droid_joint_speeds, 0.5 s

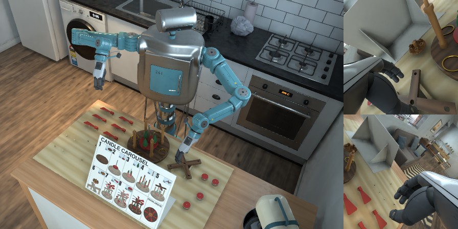R joints 102 79 -72 136 -102 86 -123, 385 -300 1202, 0 0 -100, 100 0 0, 23, tips 15 27 124, 24 66 125, 6 66 126. L joints 76 48 -85 94 59 -50 33, 559 213 989, -1 -1 -100, -93 36 0, 68, tips 15 -6 124, 24 -88 125, 6 -88 125. Torso joints 390. Base. Camera 1540 286 2264, -70 -11 -70, -23 97 8

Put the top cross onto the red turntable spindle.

[0.01, 0.00, 0.00, 0.00, 0.01, 0.01, 0.00, 0.75, 0.000, 0.000, 0.000, 0.000, 0.000, 0.000, 0.000, 0.000, 0.000, -0.02, 0.01, -0.05, -0.06, -0.08, 0.05, 0.12, 0.29, 0.000, 0.000, 0.000, 0.000, 0.000, 0.000, 0.000, 0.000, 0.000, -0.002, 0.000, 0.000, 0.000]
